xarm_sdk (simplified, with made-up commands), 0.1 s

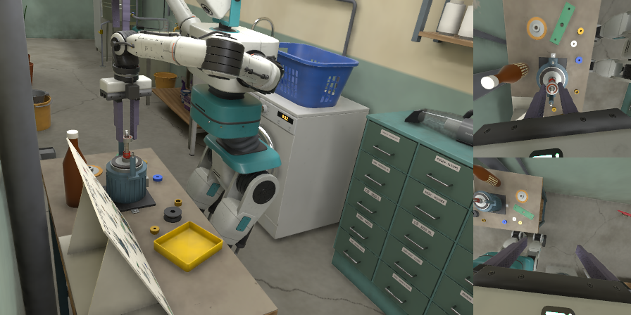R 340 -278 1206, 0 0 -100, 0 -100 0, 128. L 433 155 974, 0 0 -100, -98 -20 0, 31. Base. Camera 699 1192 1432, -47 -77 -43, -87 48 11
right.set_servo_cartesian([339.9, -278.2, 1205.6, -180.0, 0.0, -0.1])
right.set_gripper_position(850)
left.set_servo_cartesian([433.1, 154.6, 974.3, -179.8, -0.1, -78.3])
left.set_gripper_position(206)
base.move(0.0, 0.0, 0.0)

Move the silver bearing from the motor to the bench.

right.set_servo_cartesian([340.0, -278.1, 1205.7, -180.0, 0.0, -0.1])
left.set_servo_cartesian([432.7, 155.1, 1005.3, -179.9, 0.0, -78.3])
left.set_gripper_position(0)
